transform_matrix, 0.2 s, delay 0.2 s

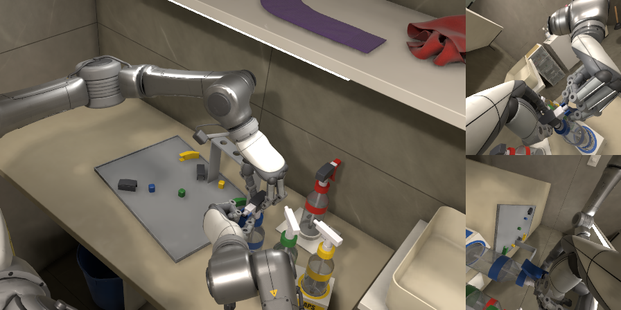R 564 -132 238, 93 18 -31, -19 98 -1, 7, tips 16 34 134, 17 66 135, 7 48 68, -11 47 60. L 618 -126 259, 12 -2 -99, -17 98 -4, 17, tips 15 -31 134, 25 -64 135, 6 -64 135, -11 -47 60. Base. Camera 29 -606 976, 55 55 -63, 75 -65 10
right matrix: -0.305 -0.195 0.932 0.564 -0.066 0.981 0.183 -0.132 -0.950 -0.005 -0.312 0.238; gripper: 0.007; thumb: 0.016 0.034 0.134; index: 0.017 0.066 0.135; middle: 0.007 0.048 0.068; ring: -0.011 0.047 0.060
left matrix: -0.978 -0.168 0.119 0.618 -0.172 0.985 -0.023 -0.126 -0.114 -0.043 -0.993 0.259; gripper: 0.017; thumb: 0.015 -0.031 0.134; index: 0.025 -0.064 0.135; middle: 0.006 -0.064 0.135; ring: -0.011 -0.047 0.060
base: 0.000 0.000 0.000

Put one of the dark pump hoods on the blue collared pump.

right matrix: -0.304 -0.195 0.932 0.566 -0.066 0.981 0.184 -0.132 -0.950 -0.005 -0.311 0.238; gripper: 0.000; thumb: 0.018 0.064 0.121; index: 0.023 0.036 0.121
left matrix: -0.978 -0.169 0.119 0.618 -0.173 0.985 -0.023 -0.126 -0.114 -0.043 -0.993 0.259; gripper: 0.002; thumb: 0.025 -0.063 0.121; index: 0.023 -0.050 0.129; middle: 0.005 -0.048 0.127
